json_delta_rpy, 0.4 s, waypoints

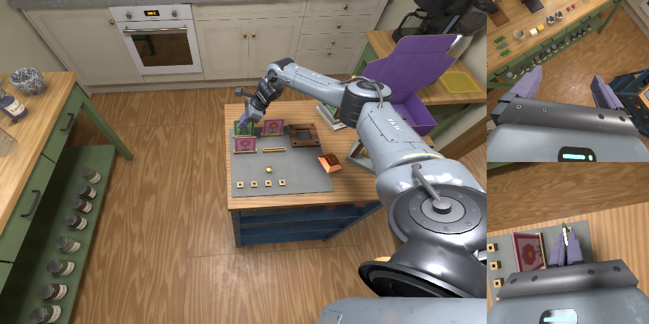R 566 -541 98, 39 33 -86, 64 -77 0, 7. L 429 400 488, 64 -4 -77, -8 -100 -2, 94. Base. Head -54 59. Camera 200 -55 804, 30 -42 -86, -81 -59 0

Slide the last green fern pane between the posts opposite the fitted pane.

{"right": {"position": {"x": -7.9, "y": -3.2, "z": 68.0}, "rotation": {"roll": 0.0, "pitch": -0.1, "yaw": -0.5}, "grip": 0.00}, "left": {"position": {"x": -0.1, "y": -0.2, "z": -0.2}}, "base": {"forward": -0.2, "left": -0.2, "turn_left": 0.0}}
